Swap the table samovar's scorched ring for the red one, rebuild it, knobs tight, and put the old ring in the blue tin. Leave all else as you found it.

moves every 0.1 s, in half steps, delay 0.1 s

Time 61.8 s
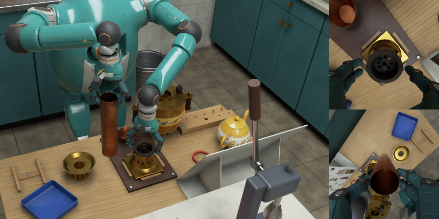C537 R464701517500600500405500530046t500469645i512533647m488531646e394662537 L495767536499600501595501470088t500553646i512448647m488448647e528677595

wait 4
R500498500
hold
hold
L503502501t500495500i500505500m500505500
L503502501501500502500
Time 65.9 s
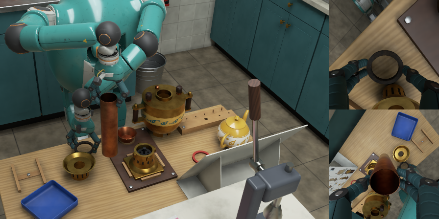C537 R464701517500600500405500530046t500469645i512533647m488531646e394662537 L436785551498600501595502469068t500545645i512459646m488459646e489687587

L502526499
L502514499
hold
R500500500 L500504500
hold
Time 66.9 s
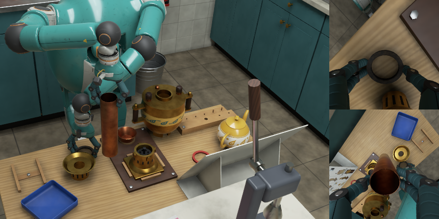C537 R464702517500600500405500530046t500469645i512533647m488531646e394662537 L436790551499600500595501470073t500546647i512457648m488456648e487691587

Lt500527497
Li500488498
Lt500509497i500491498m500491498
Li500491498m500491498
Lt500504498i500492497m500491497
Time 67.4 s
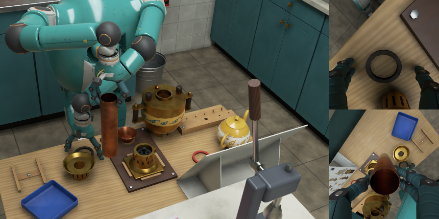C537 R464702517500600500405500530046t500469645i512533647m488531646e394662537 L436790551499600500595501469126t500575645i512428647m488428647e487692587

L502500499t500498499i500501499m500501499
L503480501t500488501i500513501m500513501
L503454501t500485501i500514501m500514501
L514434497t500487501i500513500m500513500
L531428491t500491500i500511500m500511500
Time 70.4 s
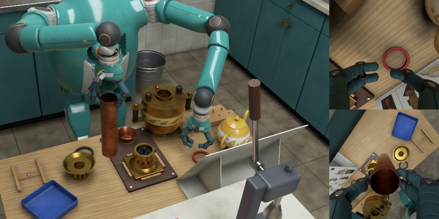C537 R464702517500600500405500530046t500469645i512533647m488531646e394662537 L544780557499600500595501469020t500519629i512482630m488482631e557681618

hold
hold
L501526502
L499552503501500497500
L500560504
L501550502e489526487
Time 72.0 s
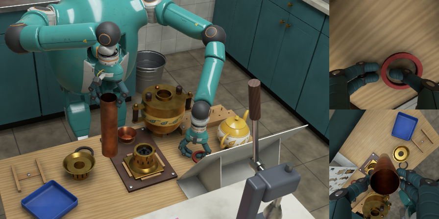C537 R464702517500600500405500530046t500469645i512533647m488531646e394662537 L544795558500600500595500470016t500517629i512484630m488484630e554689615

Lt500497500i500505500m500505500
Li500504500m500505500
Lt500497500i500504500m500505500
L501500502t500497500i500504500m500505500
Lt500496500i500504500m500504500
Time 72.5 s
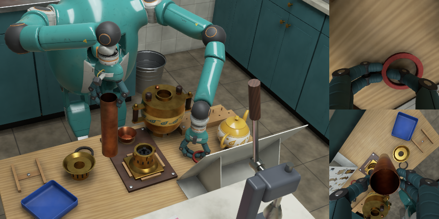C537 R464702517500600500405500530046t500469645i512533647m488531646e394662537 L544795558500600500595500470005t500513629i512490630m488491630e554689615

L501502502t500501500i500504500m500499500
Lt500499499i500501499m500501499
Lt500497497i500502498m500503498
Lt500494496i500503497m500505497
Lt500494497i500503498
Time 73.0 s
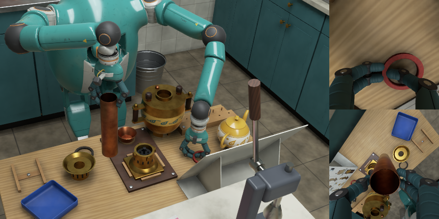C537 R464702517500600500405500530046t500469645i512533647m488531646e394662537 L544795558500600500595500470003t500512629i512492630m488492630e554689615

L500500500i500504498m500505498
hold
L500502500
hold
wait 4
L500486500
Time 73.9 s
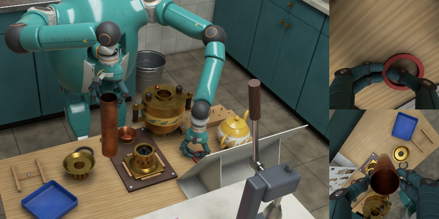C537 R464702517500600500405500530046t500469645i512533647m488531646e394662537 L544795558500600500595500470002t500511629i512492630m488493630e554689615

L500468500
Rt500527491i500475493m500477493 L500446500
L498432501
L495428498
L485432495
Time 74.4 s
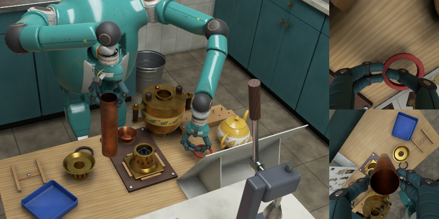C537 R464702517500600500405500530046t500469645i512532647m488531646e394662537 L544784558500600500595500470002t500511629i512492630m488493630e556682617

L456442486
L427452476
L410460472
L405464469501502497500
L403470470500502496500e446476452
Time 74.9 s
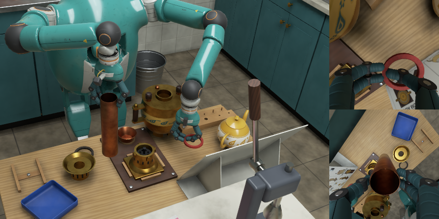C537 R464702517500600500405500530046t500469645i512532647m488531646e394662537 L530769553500600500595500470002t500511629i512492630m488493630e552673614

L401476469498500494500
L398484468496500491500
L401490469495500487500
L401496469494500485500
L406500471494500483500
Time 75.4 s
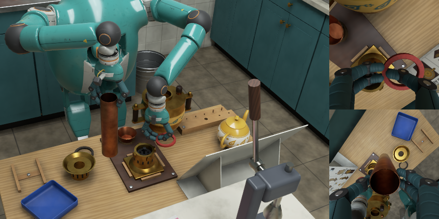C537 R464702517500600500405500530046t500469645i512532647m488531646e394662537 L503764544508600498595492470002t500511629i512492630m488493630e534669600

L426510479495500487500
L454518485496500491500
L480514492
hold
hold
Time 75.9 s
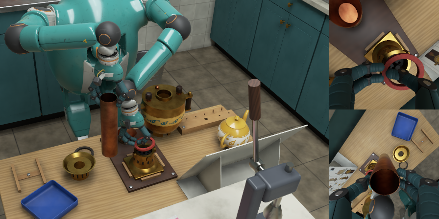C537 R464702517500600500405500530046t500469645i512532647m488531646e394662537 L487766539519598495593481470002t500511629i512492630m488493630e517671592

hold
L498510501
L501520502
L501522502
L502518499
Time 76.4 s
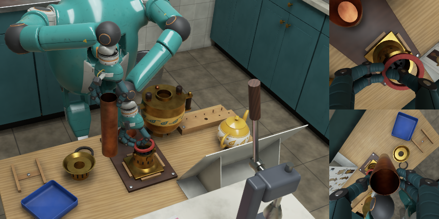C537 R464702517500600500405500530046t500469645i512532647m488531646e394662537 L487768539518598494593481470002t500511629i512492630m488493630e517672592

L500510500
hold
hold
hold
Lt500496498i500503499m500504498
L500500500t500499499i500501499m500501499
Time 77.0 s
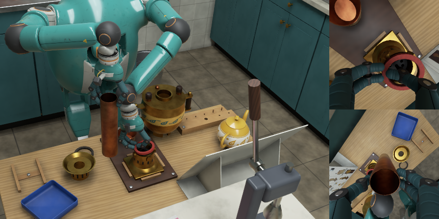C537 R464702517500600500405500530046t500469645i512532647m488531646e394662537 L487770539518598494594481470002t500511629i512492630m488493630e517674591

Lt500501500i500499500m500499500
Lt500502500i500498500m500498500
Lt500503500i500496500m500496500
L500496500t500504500i500495500m500495500
L501476502500502500500t500505500i500493500m500492500
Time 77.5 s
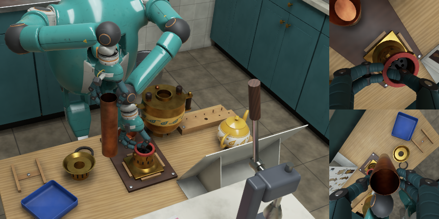C537 R464702517500600500405500530046t500469645i512532647m488531646e394662537 L487770539518598494594481470006t500514629i512491630m488491630e517674591

L507452502500504500500i500494501m500494501
L527442509501512504500
R503498503 L546448519504524505500
R525500516 L561454526507530506500m500499500
R549502533 L566456529507534508500e569468547
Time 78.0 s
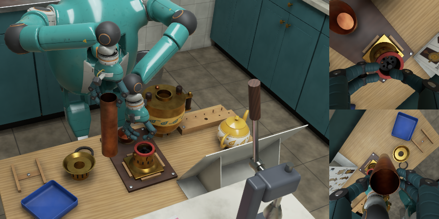C537 R464702517500600500405500530046t500469645i512532647m488531646e394662537 L492759541516599494590483461017t500518629i512484630m488484631e524666596

R571504548 L567458530505534509500
R582506555 L569458532505534509500
R577508552 L568462532507534508500
R566506544e556498518 L569460530507534506500
R555504537e548494519 L566458527507534506500
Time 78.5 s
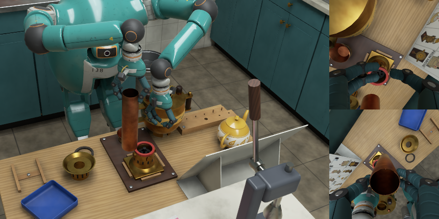C537 R482704529500600500405500530046t500469645i512532647m488531646e410662539 L510748549506600496574492434018t500519629i512483631m488483631e543660610

R546502532 L564460527507532506500
R534504523 L551468523505526507500
R523508515 L536478516504520505500
R509510507 L518488508
R501510502
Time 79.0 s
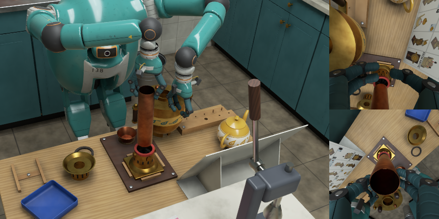C537 R494706537500600500405500530046t500469645i512532647m488531646e420662543 L525739556500600500554500416018t500519629i512483631m488483631e553659622

R498510501 L500500500
R500510500
R500510500
R500510500
hold
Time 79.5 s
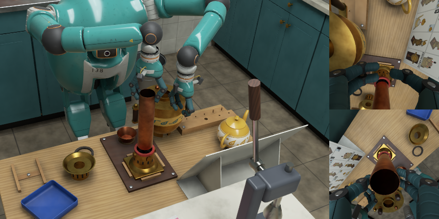C537 R494709537500600500405500530046t500469645i512532647m488531646e420664543 L526738556500600500554500416018t500519629i512483631m488483631e554658622

R500500500
hold
hold
Lt500503503i500496503m500496503
Lt500522512i500477512m500477512
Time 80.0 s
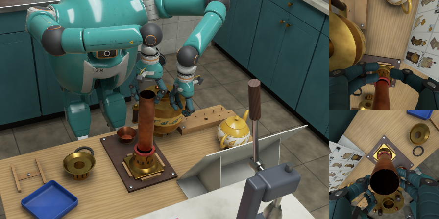C537 R494710537500600500405500530046t500469645i512532647m488531646e420665542 L526738556500600500554500416018t500519629i512483631m488483631e553658622

Lt500554511i500445512m500445512
Lt500573497i500429501m500425498
Lt500564485i500434486m500435486
hold
Lm500484490
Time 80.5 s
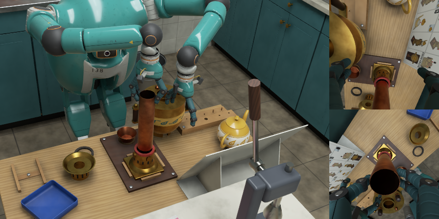C537 R494710537500600500405500530046t500469645i512532647m488531646e420665542 L526738556500600500554500416126t500586636i512416640m488414639e553658622

hold
hold
R498498501
R497500499
R497502499
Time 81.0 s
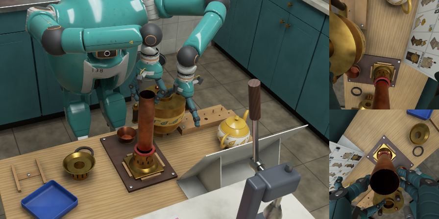C537 R494710537500600500405500530046t500469645i512532647m488531646e420665542 L526738556500600500554500416126t500601626i512398629m488398629e553658622

R499504498
R499504498
R500504500
R498506501
R498506501
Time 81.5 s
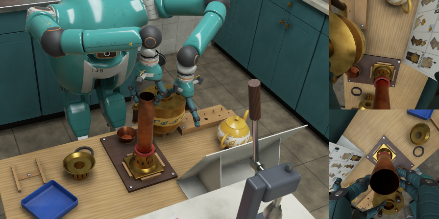C537 R494712537500600500405500530046t500469645i512532647m488531646e420666542 L526738556500600500554500416126t500601626i512398629m488398629e553658622

R500506500
R500506500
R500508500
R500508500
R500508500
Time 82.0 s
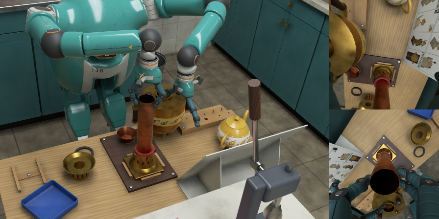C537 R493715536500600500405500530046t500469645i512532647m488531646e419667541 L526738556500600500554500416126t500601626i512398629m488398629e553658622

R501508502
R501508502
R500510500
R498510501
R498508501
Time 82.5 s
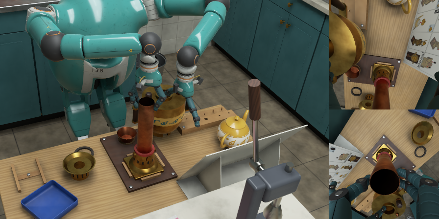C537 R493718536500600500405500530046t500469645i512532647m488531646e419669541 L526738556500600500554500416126t500601626i512398629m488398629e553658622

R500504500e498496501
hold
hold
L500500500
hold
R500502500t500514497i500487497m500488497 Lt500492508i500510506m500510506
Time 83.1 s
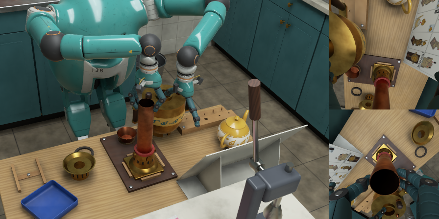C537 R493719537500600500405500530046t500469645i512532647m488531646e419669541 L526738556500600500554500416126t500601626i512398629m488398629e553658622

R500500500t500499500i500499500m500499500 Lt500488510i500513508m500513508
Rt500499500i500501500m500501500 Lt500488510i500513508m500513508
Rt500498500i500503500m500503500 Lt500487510i500512508m500512508
R500488500t500498500i500504500m500504500 Lt500489508i500512508m500512508
R500464500t500493500i500508500m500508500 Lt500488508i500512508m500512508
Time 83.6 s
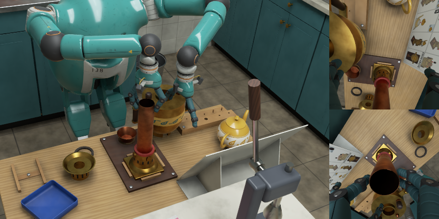C537 R493719537500600500405500530051t500465645i512535647m488533646e419669541 L526738556500600500554500416126t500587638i512413638m488413638e553658622

R498448507500502500500t500490500i500508500m500509500 Lt500487506i500512507m500512507
R494444519500508500500t500493500i500506500m500507500 Lt500489504i500512505m500512505
R488458541500516500500i500502500 Lt500491502i500512503m500512503
R478482568500526500500m500501500e480476499 Lt500496501i500511501m500511501
R473500583501532502500e478480498 Lt500498500i500512500m500511500
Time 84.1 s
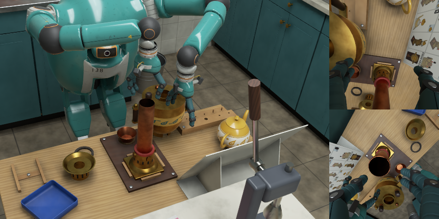C537 R492707543500600500408500538068t500457645i512542647m488542646e418663542 L526738556500600500554500416123t500571646i512431647m488431647e553658622

R474508584501534502500 Lt500497500i500511500m500510500
R479520576503534503500 L509496512500502500500t500491500i500511500m500510500
R485528568505532502500 L522484530500504500500t500490500i500511500m500511500
R488540560506532504500 L537474552500504500500t500490500i500511500m500511500
R492550552507534506500 L547468570500506500500t500492500i500511500m500510500e534476575
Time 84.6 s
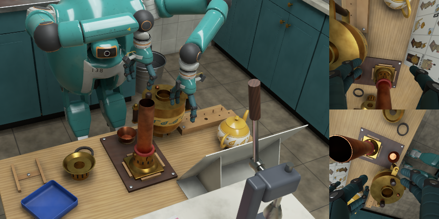C537 R486712564499600501424498565068t500457645i512542647m488542646e415661541 L529736561500600500552500415097t500561646i512448647m488447647e555658625

R495558543508534505500 L548472582503506501500t500492500i500511500m500511500
R498562539508532505500e512522498 L543482591505506502500t500492500i500511500m500511500
R497568537507530506500 L531498595508506504500t500491500i500512500m500511500
R496574536506530504500 L520512599510504505500t500490500i500511500m500512500
R495572532505522502500 L509522599511504507500t500490500i500505500m500505500
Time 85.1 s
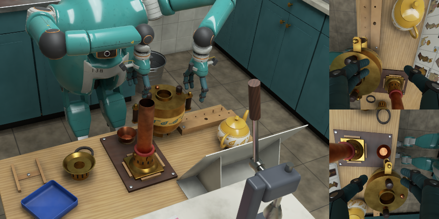C537 R484729575495600508447490584068t500457645i512542647m488542646e418667541 L540732585498600503548504412069t500549646i512464647m488462647e565655648

R494560524503510503500 L500534596513504506500t500491499i500504499m500506499e514508565
R496538512503504501500 L492536582510502505500t500491499
R498516505 L488532558t500497500i500501500m500501500
L487526535t500497500i500504500m500504500
Lt500497500i500501500m500501500
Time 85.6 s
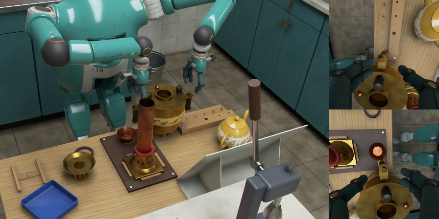C537 R483740580494599511455487588068t500457645i512542647m488542646e420674540 L538740606494599510546512412052t500538646i512469646m488469647e569658664

L499502503t500495500
Lt500495500i500499500m500499500
Lt500497500i500502500m500502500
R500512500t500508500i500492500m500492500 L500512500500502500500t500497500i500503500m500503500
R498532501498502501500t500512500i500488500m500488500 L500532500t500495500i500505500m500505500
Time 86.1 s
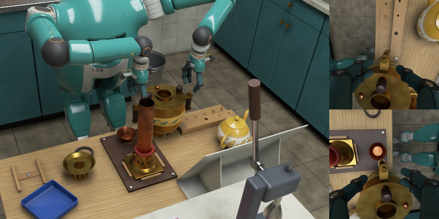C537 R483740580494599511455488588068t500457645i512542647m488542646e420674540 L538741607494599511545512412045t500533646i512471646m488471646e569658665

R499550503t500512500i500488500m500488500 L499548503502502499500t500495500i500504500m500505500
R499556503t500512500i500488500m500488500 L499556503t500495500i500504500m500505500
R498554501t500502500i500498500m500498500e504524499 L499554503500502500500t500495500i500503500
R499548503t500511497i500491498m500491498 L499548503t500497499i500501500m500501500
R499534503t500505500i500495500m500495500 L499532503t500493498i500505499m500504499
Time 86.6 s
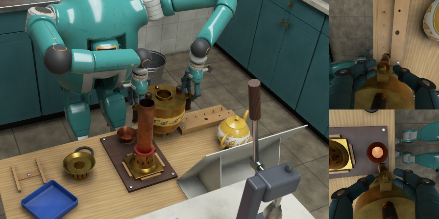C537 R483754581494599511455488589040t500471646i512528647m488528647e421681540 L537754608495599512544513411032t500526646i512476646m488477646e570662661

R500514500t500504500 L500514500t500498500i500501500m500501500
Rt500501500i500498500m500499500 Lt500495499i500504499m500504499
Rt500513496i500490497m500490497 Lt500500501i500500501m500500501
Rt500504499i500496499m500497499 Lt500501501i500499501m500499501
Rt500500501i500498500m500499501 Lt500497501i500503501m500503501
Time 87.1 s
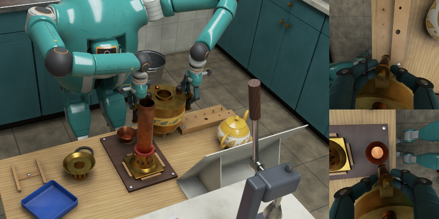C537 R483757581494599510455488589021t500482643i512519645m488520645e421683540 L537757608495599511544513411025t500521645i512479646m488479646e570664659

R498498501t500494503i500503502m500499502 L501498502i500505500m500505500
Ri500503501 Lt500495500m500506500
Rt500498501m500496501 Lt500495500i500505500m500506500
Rm500495500 Lt500495500i500505500m500505500
Rm500495500 Lt500495500i500505500m500506500
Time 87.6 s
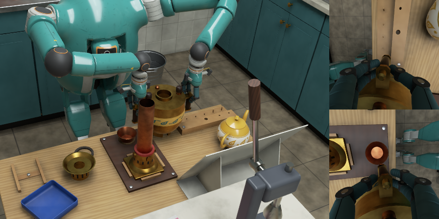C537 R482756581494599511455488589024t500478646i512521646m488517647e421683540 L537757608495599511544512411016t500517646i512484647m488485647e570664660

Rm500494500 Lt500499499i500501499m500502499
Rt500506498i500496499m500496498 Lt500489495i500508497m500509496
R500500500t500516494i500488496m500489495 Lt500479489i500515493m500516492
Rt500525489i500481493m500482491 Lt500472485i500520491m500521490
Rt500523489i500482493m500481491 Lt500474486
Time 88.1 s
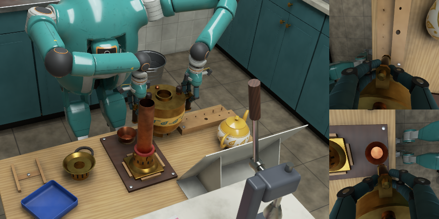C537 R482756581494599510455488589013t500484644i512516645m488513646e421683540 L537757608495599511544512411011t500515645i512486646m488487646e570664660

Rt500522490i500484494m500479491
Ri500484494
hold
Rm500479490
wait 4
R500496500
hold
hold
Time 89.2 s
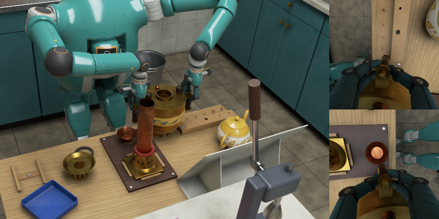C537 R482756581494599510455488589011t500486644i512515645m488512646e421683540 L537757608495599511544512411010t500514644i512486646m488487646e570664660

R500470500 L501472502e495484510
R500440500 L501442502e493472522
R500408500 L499410498
R496388500 L497388499
R497380493e485434506 L495382493
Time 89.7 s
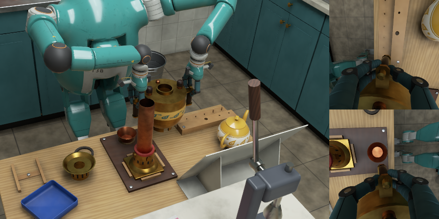C537 R483746581494599510455489589011t500486644i512515645m488513646e420677540 L538747608495599511544512411010t500514644i512486646m488487646e569660664

R495386487e483440506 L495388487500500500500
R493392477e478448504 L493394477
R490396467e474452503 L490396467
R488400457e471460502 L486400458
R486400450e469462503 L484400451
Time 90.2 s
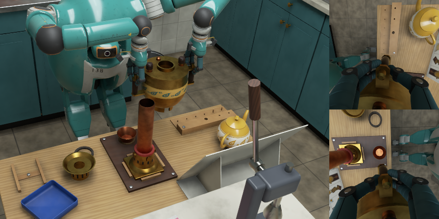C537 R481717576494599510455489589011t500486644i512515645m488513647e415662541 L536718603495599511544512411010t500514644i512486646m488487646e566652665

R484406446e470462505 L482406447
R484406446500502500500m500477489e478462508 L484408446
R486406445e481462511 L484406446
R484406446e481450518 L483406444
R482412441 L480412441
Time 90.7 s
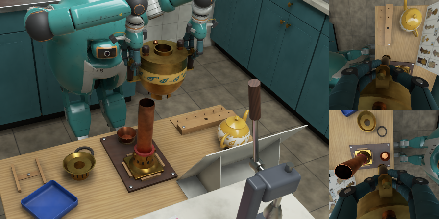C537 R477692561494599510455489589011t500486644i512515645m488513647e409652543 L533693588495599511544512411010t500514644i512486646m488487646e559642652

R482416434 L480418435498500501500
R479436422 L478438423
R477452410 L475452411
R474474403500500500500 L472472404t500476487i500519491m500521490
R473490405 L472488404
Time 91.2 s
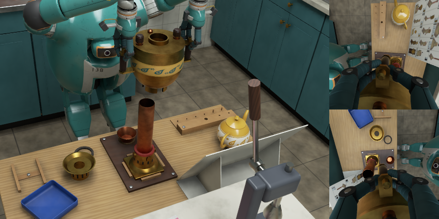C537 R472674541494599510456489589011t500486644i512515645m488513647e407645546 L527675568494599511544512411010t500514644i512486646m488487646e546636632

R478496423 L477496421
R486496445e507464523 L483496444
R494494472 L492496473
hold
hold
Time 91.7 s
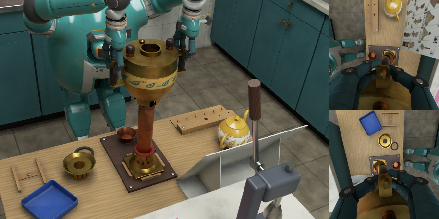C537 R467673522494599510455489589011t500486644i512515645m488513647e407641549 L522674550495599511544512411010t500514645i512486646m488487646e532638615

L501494502500500500500
hold
hold
R497508503502502499500 L497506503
R498522505 L495522504503500501500
